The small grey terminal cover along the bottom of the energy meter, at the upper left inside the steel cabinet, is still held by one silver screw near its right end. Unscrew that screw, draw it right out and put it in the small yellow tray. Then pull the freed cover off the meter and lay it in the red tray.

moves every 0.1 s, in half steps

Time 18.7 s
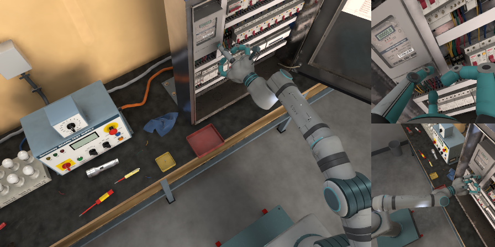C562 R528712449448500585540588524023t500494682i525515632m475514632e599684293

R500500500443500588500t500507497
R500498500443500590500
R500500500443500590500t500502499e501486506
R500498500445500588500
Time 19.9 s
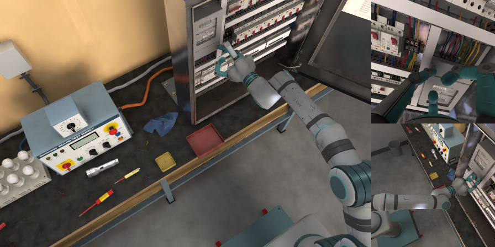C562 R528712449448500585419468450019t500500679i525515632m475514632e599672297

R500502502448500583500
R497502504465500555500
R495500507486500520500
R493498509
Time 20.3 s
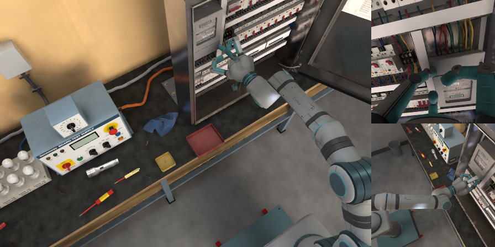C562 R527712450448500585436434461020t500501678i525515632m475514632e598671298

R491498509502498498500
R491496507520498471500
R491494505542500436500t500497502
R488494504552500417500t500496502
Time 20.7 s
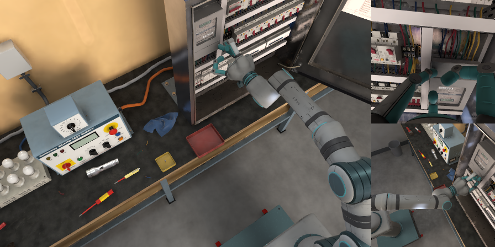C562 R527712451448500585420466451020t500502678i525515632m475514632e598672299

R488496504555498412500t500495503e498520498
R489498506557498414500
R489498506557498414500
R489500506557500412500
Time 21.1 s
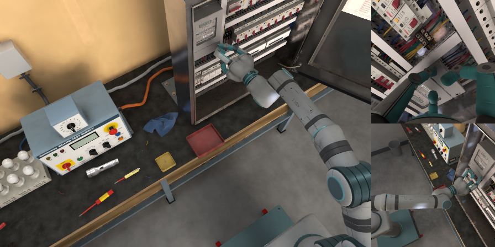C562 R527712451447500585423541452020t500501678i525515632m475514632e599675297

R489500506557500410500t500496503
R489502506556500408500t500495503
R489502508558498408500
R489504508558498408500
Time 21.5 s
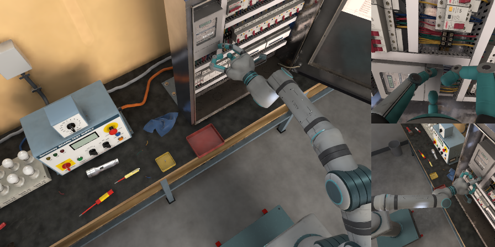C562 R527711451448500585472595483020t500502678i525515632m475514632e599679296

R489504508558500408500t500494503
R491506507558500408500
R491506507556498408500t500493504e496534501
R493506509556498408500t500493504e496536501
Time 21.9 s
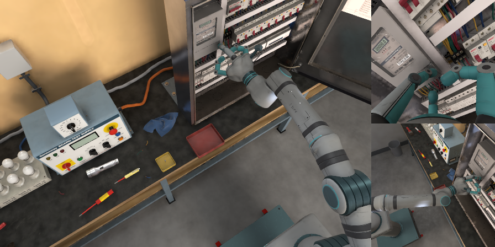C562 R527711450447500585539589525020t500502678i525515632m475514632e599684294

R493506509556500408500e496532503
R495506509545500430500t500492505
R495506511522500465500
Rt500492505
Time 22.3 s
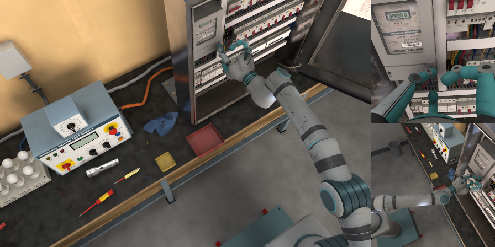C562 R527711450447500585569557544020t500501678i525515632m475514632e599689293

hold
R493504511t500491504
R497504504
R503504496
R503502490488500520500t500492504
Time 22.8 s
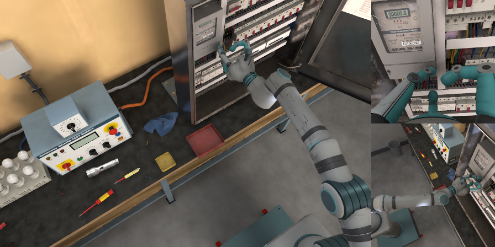C562 R527712449447500585568559542022t500495681i525515632m475514632e599689292

R501498494465500555500t500495503
R502500498448500579500t500504498
R502500500443500588500t500507497
R500498500443500588500t500506497
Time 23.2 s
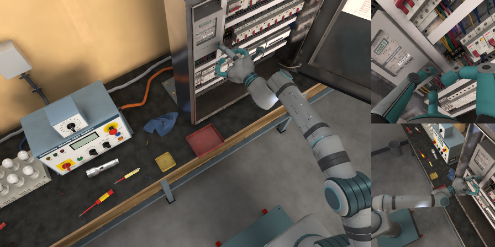C562 R528712449447500585518598511020t500498680i525515632m475514632e599684293

R500498500445500588500t500503498
R500498502445500590500
R500500502443500590500
R500500500443500588500
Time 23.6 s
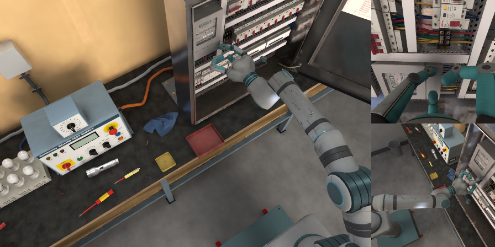C562 R528711449447500585452583470019t500500679i525515632m475514632e599678295

R500500500447500586500
R500500500446500584500
R500500500446500584500
R500500500446500584500
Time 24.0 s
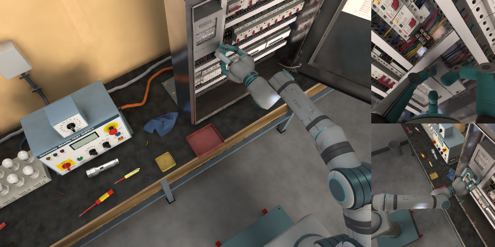C562 R528712449448500585417520449019t500500679i525515632m475514632e599674296

R500502502446500584500
R500498502447500586500
R500502500447500586500
R500500500452500577500
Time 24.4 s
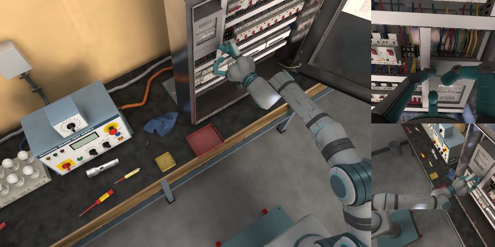C562 R528712449448500585428446456019t500500679i525515632m475514632e599671297

R497500506472500544500
R495498509492500513500
R493500509
R491498507507500491500
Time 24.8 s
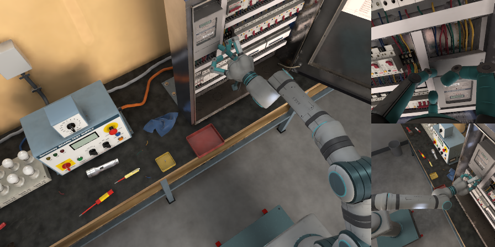C562 R527712451448500585435435461020t500502677i525515632m475514632e598671299

R491496505527498460500t500498502
R491494505545498430500e498518498
R489496506553500414500t500497503
R488496504555500412500t500496503
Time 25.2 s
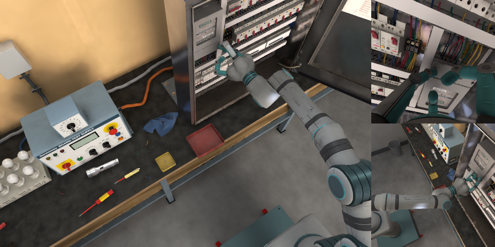C562 R527712451448500585415490448020t500502678i525515632m475514632e599674298

R488498504555498412500
R489500506557498412500t500496502
R489500508557498412500t500496502
R489500508557498410500
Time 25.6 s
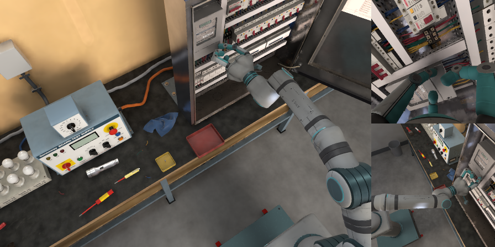C562 R527711451448500585434563459020t500502678i525515632m475514632e599676297

R489502506558500408500t500495503
R489504506558500408500
R489504508559498410500t500494503
R489504508558498408500
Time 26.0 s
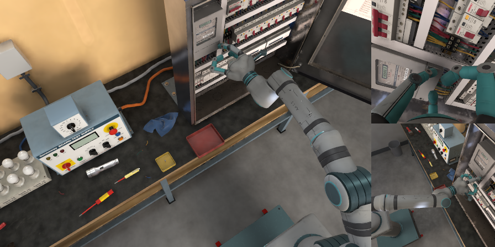C562 R527711451447499585494600497020t500502678i525515632m475514632e599681295

R491506507556500408500e496534501
R491506507556500408500t500493504
R493506507556500408500
R493506509557500410500t500492505
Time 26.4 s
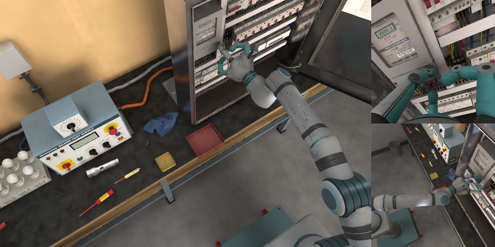C562 R527711450448500585557574536020t500502678i525515632m475514632e599687293

R493506509538500438500
R495506511515500476500
Rt500491505
hold
Rt500491505
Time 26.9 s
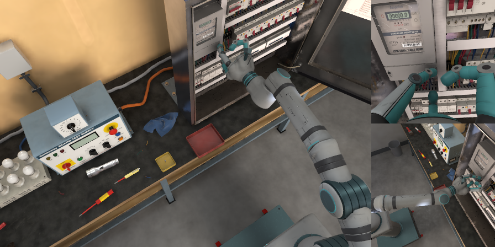C562 R527711450447499585569558543020t500501678i525515632m475514632e599690293

R498504502t500490505
R505504493498500500500
R503502492482498529500
R499498494458500564500
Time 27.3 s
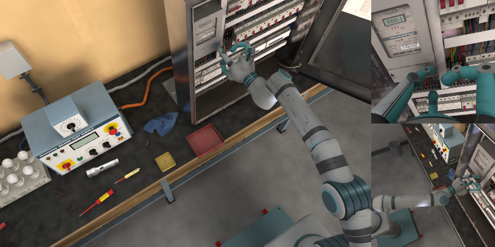C562 R528712449447500585558572537024t500492683i525515632m475514632e599688292

R500500500444500584500t500505497
R500498500443500588500t500507496
R502500500445500588500t500507497
R500498500445500588500
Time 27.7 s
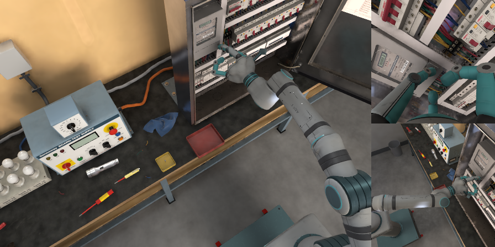C562 R528711449447500585496600498019t500499680i525515632m475514632e599682293

R500500502443500588500
R500498500443500590500
R500500500443500590500
R500500500445500588500
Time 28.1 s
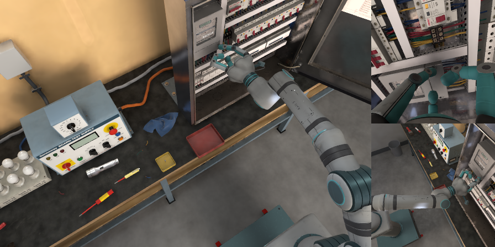C562 R528712449447500585436565460019t500500679i525515632m475514632e599677295

R500500500445500586500
R502500502445500586500
R502500502447500586500
R500502500446500584500
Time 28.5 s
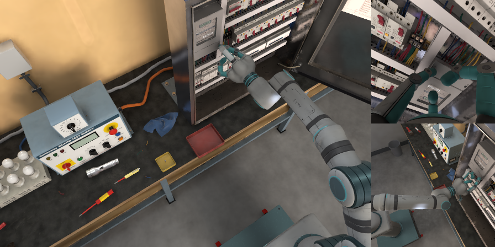C562 R528712449447500585415493448019t500500679i525515632m475514632e599673296

R500500500446500584500
R500500500447500586500
R499500504458500566500
R495500509482500529500
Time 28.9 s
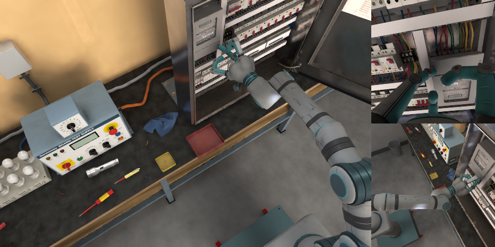C562 R528712450448500585435435460019t500500679i525515632m475514632e599671298

R493498509497500506500
R491500507t500499500
R489496508514498480500
R489496506535498445500t500497501e496516501
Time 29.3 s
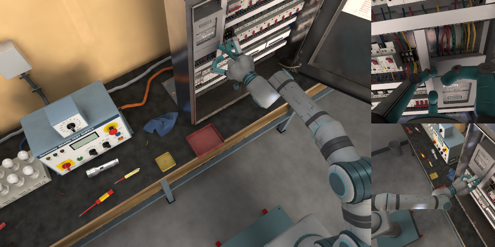C562 R527712451448500585429445456020t500503677i525515632m475514632e598671299

R488496504550500421500t500496502
R488498504555500414500
R489498506555498412500t500496502
R489500506555498412500
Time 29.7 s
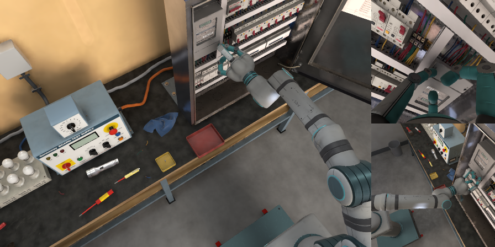C562 R527712451448500585416517448019t500501678i525515632m475514632e599674297

R489500506557498412500t500496503
R489502506557500410500
R489502506559500410500
R489504508558498408500e496530501
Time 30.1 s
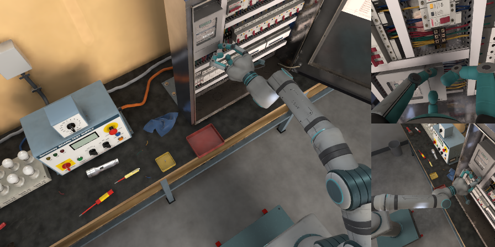C562 R527711450448500585452583471020t500501678i525515632m475514632e599678296

R489504508558498408500
R489504508556500408500t500495503
R491506507556500408500t500494504
R491506507558500408500
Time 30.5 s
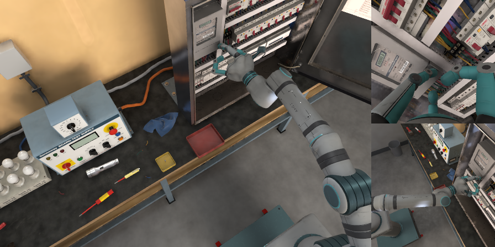C562 R527711450448500585518598511020t500502678i525515632m475514632e599683294

R493508509558500408500t500493504
R493506509556498408500t500492504
R495506511550500419500
R495506511528500454500t500492505
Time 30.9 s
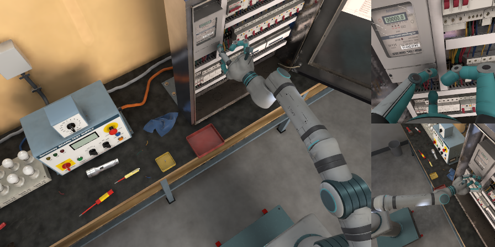C562 R527711450447499585568560542020t500501678i525515632m475514632e599689293

R495504511510500485500t500491505
R493504511501500496500
hold
Rt500491505
R497504508t500490505
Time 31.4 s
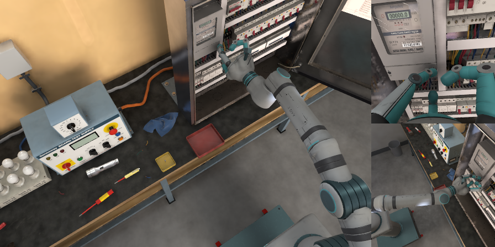C562 R527711450447500585569558543020t500502678i525515632m475514632e599689293

R502504498
R503502492493500509500
R501498492472500544500
R502498498453500575500t500502499
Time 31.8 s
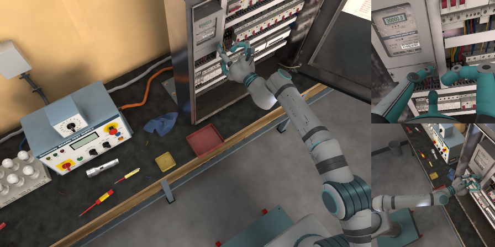C562 R528711449447500585560571537024t500492683i525515632m475514632e599687292

R500500500445500586500t500506497
R500500500443500588500t500507496
R500498500443500588500
R502500502443500588500
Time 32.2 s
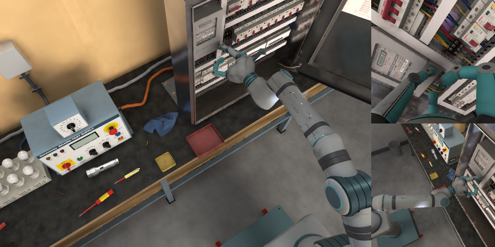C562 R528712449447500585498600498019t500499679i525515632m475514632e599681293

R500498500445500590500
R500500500445500590500
R500500500443500588500
R500500500443500588500
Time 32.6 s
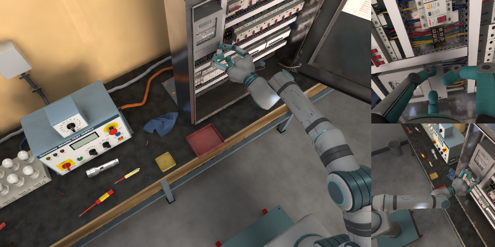C562 R528712449447500585437567461019t500500679i525515632m475514632e599676295

R500500502445500586500e499490504
R500502502446500584500
R500500500446500584500
R500500500447500586500
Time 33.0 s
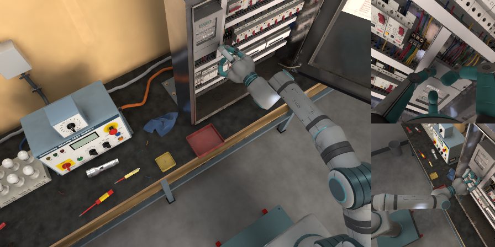C562 R528712449447500585415495447019t500500679i525515632m475514632e599674296

R500500500447500586500
R500502502448500579500
R499500504466500551500
R495500509488500520500
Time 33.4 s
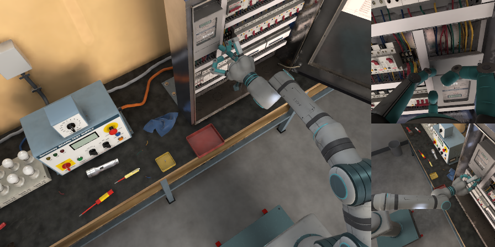C562 R528712450447500585435435460019t500500679i525515632m475514632e599671298

R491498509
R489494508503500496500
R491496507522500467500
R491494505542498434500t500497502
